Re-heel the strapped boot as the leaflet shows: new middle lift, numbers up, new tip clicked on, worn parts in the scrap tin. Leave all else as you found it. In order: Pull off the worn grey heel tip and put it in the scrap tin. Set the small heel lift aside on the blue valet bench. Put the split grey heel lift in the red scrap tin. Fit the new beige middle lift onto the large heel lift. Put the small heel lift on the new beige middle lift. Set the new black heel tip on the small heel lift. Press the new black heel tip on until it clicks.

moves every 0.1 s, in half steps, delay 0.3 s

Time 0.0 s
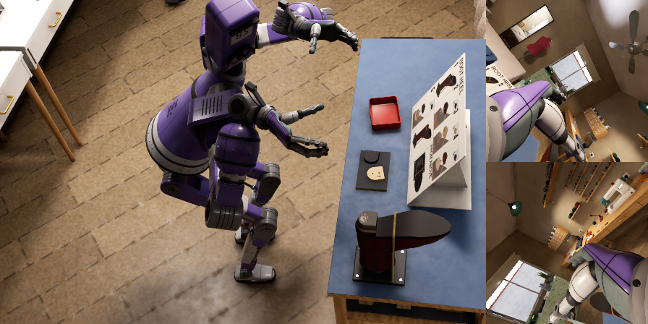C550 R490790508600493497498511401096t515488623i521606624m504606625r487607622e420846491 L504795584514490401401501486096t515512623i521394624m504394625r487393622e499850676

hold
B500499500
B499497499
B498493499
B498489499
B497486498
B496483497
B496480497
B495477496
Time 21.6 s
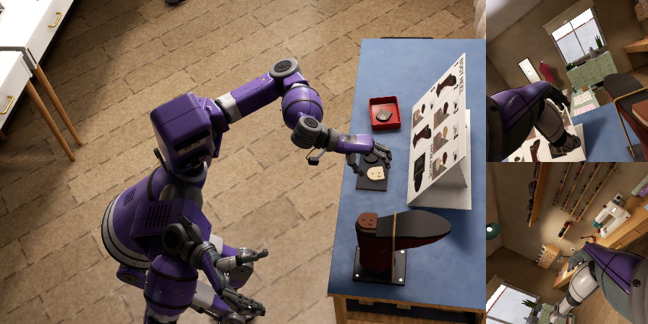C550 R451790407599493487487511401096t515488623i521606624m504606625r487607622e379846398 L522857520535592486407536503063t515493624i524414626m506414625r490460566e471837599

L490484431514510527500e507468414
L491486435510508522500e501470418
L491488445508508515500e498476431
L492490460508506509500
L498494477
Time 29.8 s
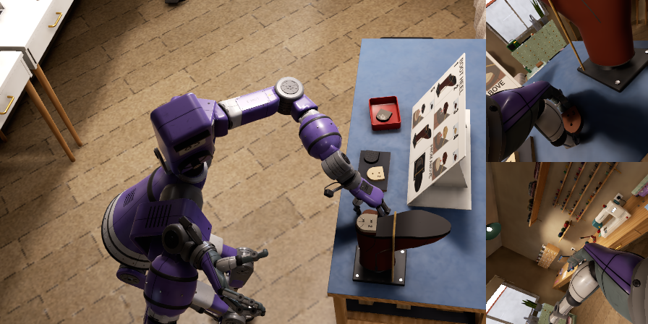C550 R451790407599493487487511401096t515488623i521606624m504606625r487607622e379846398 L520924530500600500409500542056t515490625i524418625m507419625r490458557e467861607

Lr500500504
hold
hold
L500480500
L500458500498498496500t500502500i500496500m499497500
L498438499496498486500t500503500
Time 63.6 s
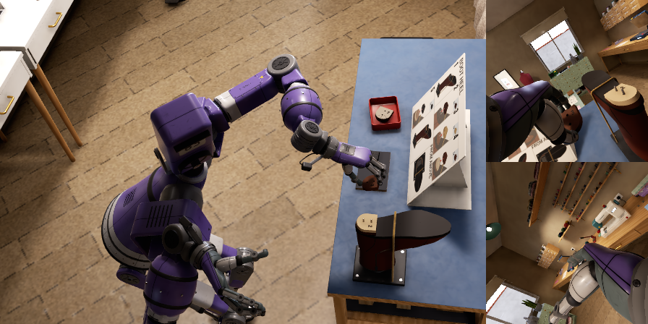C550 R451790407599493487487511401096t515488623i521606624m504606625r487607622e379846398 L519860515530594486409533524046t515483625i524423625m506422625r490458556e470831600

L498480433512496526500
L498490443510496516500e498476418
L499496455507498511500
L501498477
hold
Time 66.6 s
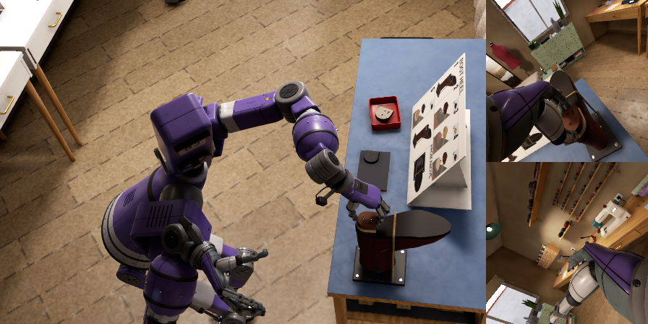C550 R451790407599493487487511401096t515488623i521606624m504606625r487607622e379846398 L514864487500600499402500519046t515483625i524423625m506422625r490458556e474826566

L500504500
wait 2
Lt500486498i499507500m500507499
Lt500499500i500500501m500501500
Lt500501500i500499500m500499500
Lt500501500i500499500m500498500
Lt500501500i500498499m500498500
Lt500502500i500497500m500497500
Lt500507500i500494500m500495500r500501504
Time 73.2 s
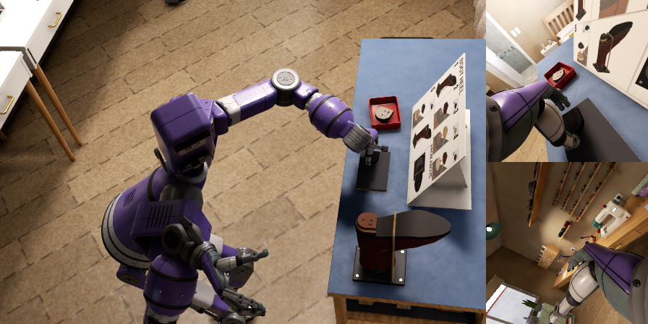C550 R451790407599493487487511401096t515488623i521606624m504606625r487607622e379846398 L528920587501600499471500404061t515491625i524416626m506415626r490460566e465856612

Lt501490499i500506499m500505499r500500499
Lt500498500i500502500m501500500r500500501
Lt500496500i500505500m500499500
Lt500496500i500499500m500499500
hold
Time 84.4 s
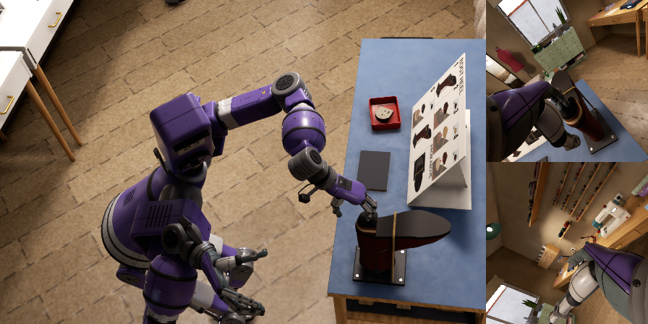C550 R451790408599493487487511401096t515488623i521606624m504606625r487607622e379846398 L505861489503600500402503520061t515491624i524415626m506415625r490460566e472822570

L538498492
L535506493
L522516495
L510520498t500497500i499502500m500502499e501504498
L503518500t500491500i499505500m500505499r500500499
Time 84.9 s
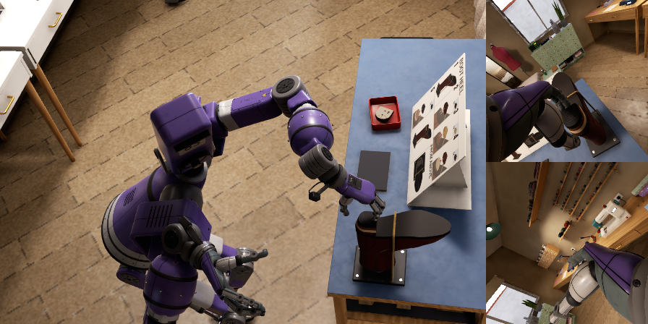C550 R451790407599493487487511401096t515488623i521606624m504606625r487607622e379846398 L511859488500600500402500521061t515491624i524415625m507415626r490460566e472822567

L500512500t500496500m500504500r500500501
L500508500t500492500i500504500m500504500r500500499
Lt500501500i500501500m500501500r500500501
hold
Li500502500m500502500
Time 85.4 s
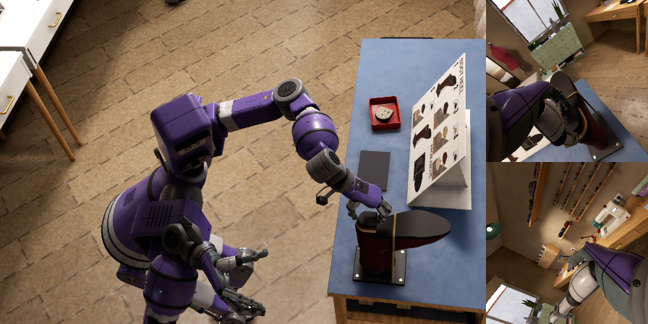C550 R451790407599493487487511401096t515488623i521606624m504606625r487607622e379846398 L514864487500600500402500521051t515485624i523420625m507419625r490460566e473824566

Li500505500m500505500
hold
Li500505500m499500500
Lt500494500i500502500m500502500r500500499
Lt501484498i500506499m500506498r500500497
Lt502475495i499511498m500511497
Lt502475495i499512498m499512497r500500497
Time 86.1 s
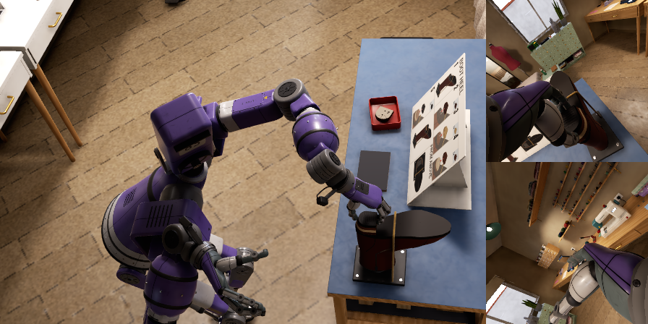C550 R451790407599493487487511401096t515488623i521606624m504606625r487607622e379846398 L515864487500600500402500520048t515486624i524424625m506423625r490460566e473824566

Lt502474494i499514497m499514496r500500497
L500498500i499515497
L500496500r500500497
L500494500m500513497r500499497
L500492500
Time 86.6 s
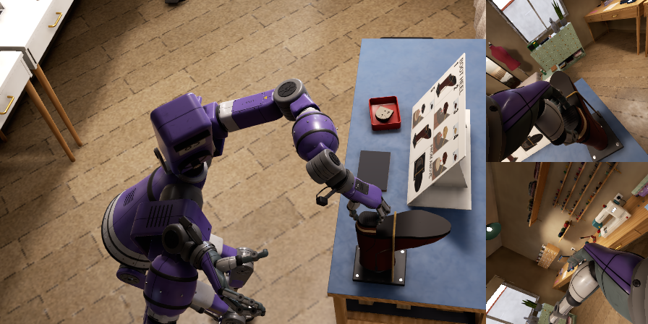C550 R451790407599493487487511401096t515488623i521606624m504606625r487607622e379846398 L514864487500600500402500521044t515483624i524424625m506424625r490460561e473824566

Li498514498r500499497
hold
hold
Lt501486498i500507499m500507498
Lt500500499i501500500m500501500r500500501
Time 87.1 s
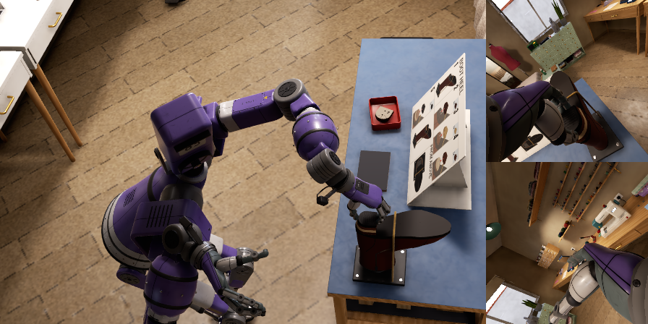C550 R451790407599493487487511401096t515488623i521606624m504606625r487607622e379846398 L515863487500600500402500521044t515483624i524425625m507424625r490459558e473824566

Lt500501500i500499500m500499500
Lt500501500i500498500m500498500
Lt500501500i500498499m500498499
Lt500502500i500497500m500497500
Lt500503500i500497500m500497500
Lr500501504
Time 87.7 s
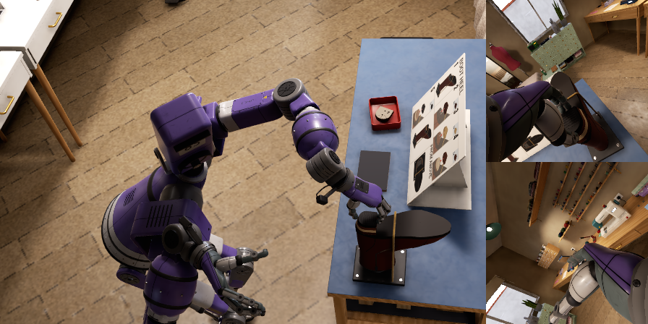C550 R451790407599493487487511401096t515488623i521606624m504606625r487607622e379846398 L515862487500600500402500521049t515486624i524422626m507422625r490459558e473824566

L499492502t500504500i500495500m500495500r500501506
L499476502t500509500i500490500m500490500r500501506
L499454504497500495500t500514500i500486500m500486500r500500504
L497438510492500488500t500517500i500484500m500484500
L493434520487500481500t500516499i500484499m500483500r500500502
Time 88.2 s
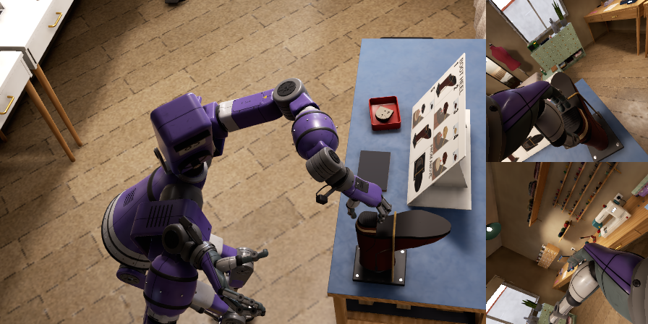C550 R451790407599493487487511401096t515488623i521606624m504606625r487607622e379846398 L514860488500600500402500521061t515491624i524415626m507415626r490460563e472823566

L491436532484500476500r500500501e490474559
L491446542484500476500e489480569
L491450548483500473500e488488573
L492458550486500473500e487494572
L489464556488500474500
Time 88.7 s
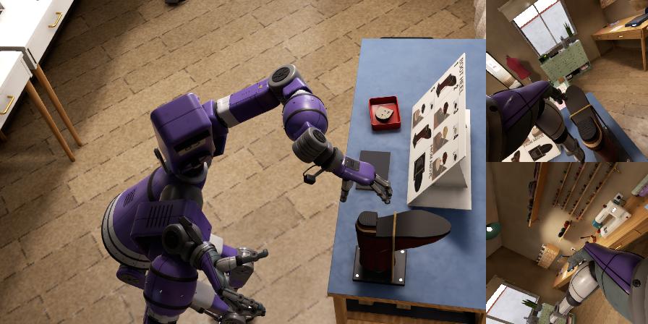C550 R451790407599493487488511401096t515488623i521606624m504606625r487607622e379846398 L514845493516598490404518520096t515511623i524395624m507394626r490460566e471817574

L488466561489498475500
L490470562494498476500
L492476553496500483500
L495482543498500490500
L498490527e487496525
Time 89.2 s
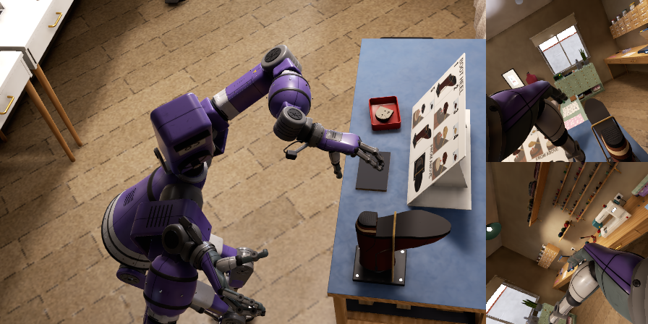C550 R451790407599493487488511401096t515488623i521606624m504606625r487607622e379846398 L511834507540589479411543515096t515512623i524395624m507393626r490460566e467816594

L500496513
hold
hold
hold
hold
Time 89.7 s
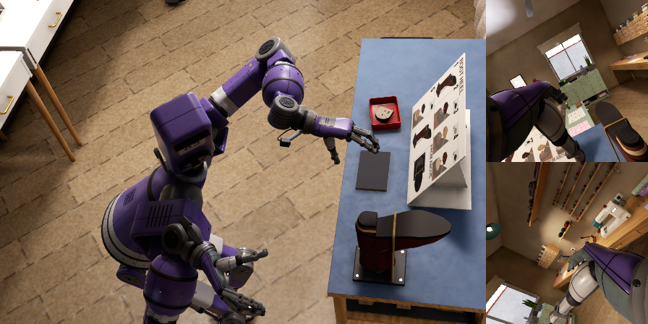C550 R451790407599493487488511401096t515488623i521606624m504606625r487607622e379846398 L511830515546586477414550515096t515512623i524395624m507393626r490460566e463817604

hold
hold
hold
hold
hold
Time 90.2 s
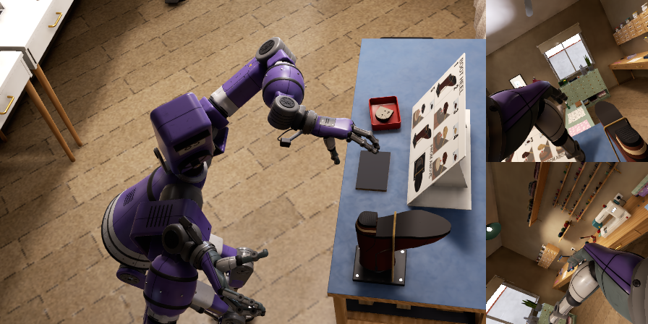C550 R451790407599493487487511401096t515488623i521606624m504606625r487607622e379846398 L511830515546586478414549515096t515512623i524395624m507393626r490460566e463817604

hold
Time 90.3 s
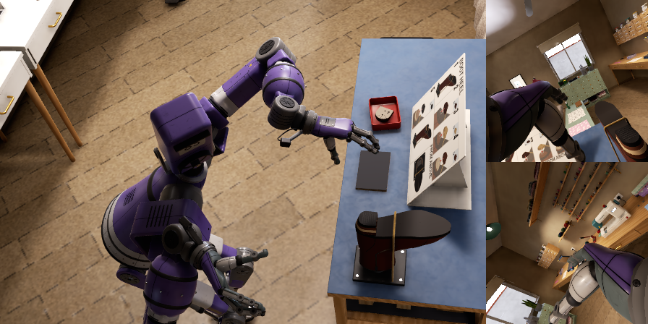C550 R451790407599493487487511401096t515488623i521606624m504606625r487607622e379846398 L511830515546586478414549515096t515512623i524395624m507393626r490460566e463817604

hold
hold
hold
hold
hold
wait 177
done
